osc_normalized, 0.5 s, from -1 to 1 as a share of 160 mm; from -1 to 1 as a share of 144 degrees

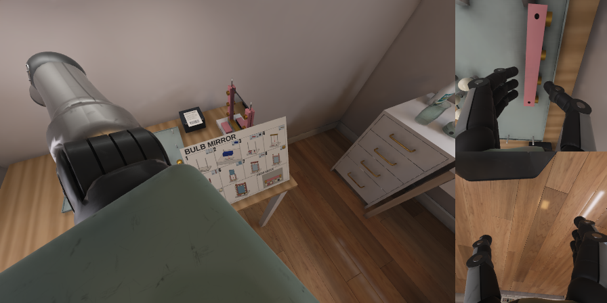R 92 -351 371, 0 -12 -99, 100 4 -1, 126, tips 0 -79 143, 23 77 145, 0 78 144, -23 78 145. L 8 857 847, -1 -3 -100, 39 92 -3, 43, tips 0 31 145, 23 -30 147, 0 -30 147, -23 -30 147. Base. Head 49 53. Camera 100 58 1486, 40 45 -80, 75 -66 0

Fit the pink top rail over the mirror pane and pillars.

[0.000, 0.000, 0.000, 0.000, 0.000, 0.000, -1.00, 0.000, 0.000, 0.000, 0.000, 0.000, 0.000, 0.000, 0.000, 0.000, 0.000, 0.000, 0.000, -0.097, 0.040, -0.243, -0.002, 0.003, 0.000, 0.32, 0.000, 0.000, 0.000, 0.000, 0.000, 0.000, 0.000, 0.000, 0.000, 0.000, 0.000, 0.000, 0.000, 0.000, 0.000, 0.000, 0.000]
